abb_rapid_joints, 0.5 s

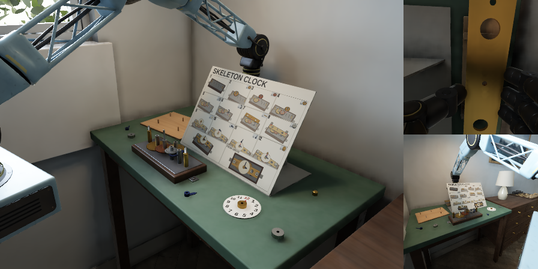R joints 3 54 -14 68 13 59 -2, 895 -154 64, 2 -1 -100, 96 -28 2, 46, tips 0 -17 175, 30 52 178, 0 52 178, -30 52 178. Torso joints 460. Base. Camera -81 -659 494, 74 54 -40, 59 -80 0
MoveAbsJ [2.9,54.1,-14.1,67.8,13.2,58.5,-2.0], vmax, fine, tool0;
g_MoveTo 46.4;
Set_thumb [0.0,-17.5,175.1];
Set_index [30.3,52.4,178.0];
Set_middle [0.0,52.3,178.1];
Set_ring [-30.3,52.2,177.9];
Set_torso [459.8];
Set_base [0.0,0.0,0.0];

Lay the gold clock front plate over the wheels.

MoveAbsJ [2.8,52.4,-14.4,66.4,12.6,62.6,-1.5], vmax, fine, tool0;
g_MoveTo 31.4;
Set_thumb [0.0,-0.4,168.1];
Set_index [30.3,42.9,177.1];
Set_middle [0.0,41.8,177.3];
Set_ring [-30.3,41.9,177.0];
Set_base [0.2,0.0,0.0];
